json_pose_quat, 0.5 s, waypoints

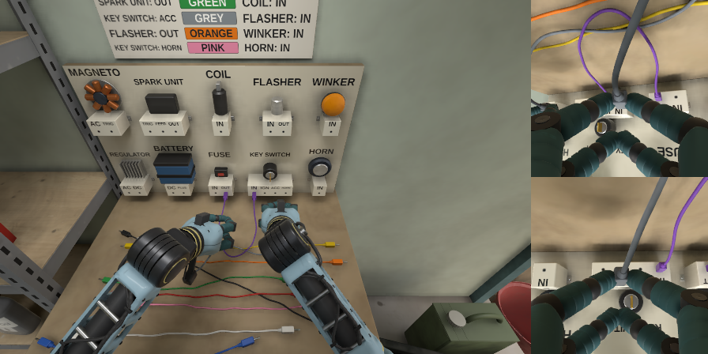R 567 -33 928, 83 0 -56, 1 100 0, 6, tips 18 -9 130, 19 13 130, -19 4 131, -19 -6 130. L 512 102 937, 74 -27 -62, 35 94 0, 6, tips 19 11 130, 19 -11 130, -19 -6 130, -19 4 130. Base. Head 0 41. Camera 137 -1 1420, 75 0 -66, 0 -100 0
{"right": {"position": [0.567, -0.033, 0.928], "rotation": [0.470, 0.002, 0.883, -0.001], "gripper": 0.006, "thumb": [0.018, -0.009, 0.130], "index": [0.019, 0.013, 0.130], "middle": [-0.019, 0.004, 0.131], "ring": [-0.019, -0.006, 0.130]}, "left": {"position": [0.512, 0.102, 0.937], "rotation": [0.430, 0.159, 0.885, -0.077], "gripper": 0.006, "thumb": [0.019, 0.011, 0.130], "index": [0.019, -0.011, 0.130], "middle": [-0.019, -0.006, 0.130], "ring": [-0.019, 0.004, 0.130]}, "base": [0.000, 0.000, 0.000], "head": [0.001, 0.714]}

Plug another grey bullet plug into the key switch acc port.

{"right": {"position": [0.599, -0.030, 0.906], "rotation": [0.470, 0.002, 0.883, -0.002], "gripper": 0.000, "thumb": [0.018, 0.007, 0.123], "index": [0.020, -0.013, 0.115], "middle": [-0.019, -0.021, 0.114], "ring": [-0.019, 0.018, 0.115]}, "left": {"position": [0.540, 0.105, 0.938], "rotation": [0.430, 0.158, 0.885, -0.078], "gripper": 0.000, "thumb": [0.019, -0.004, 0.123], "index": [0.019, 0.014, 0.116], "middle": [-0.019, 0.018, 0.115], "ring": [-0.019, -0.021, 0.114]}, "head": [0.003, 0.713]}
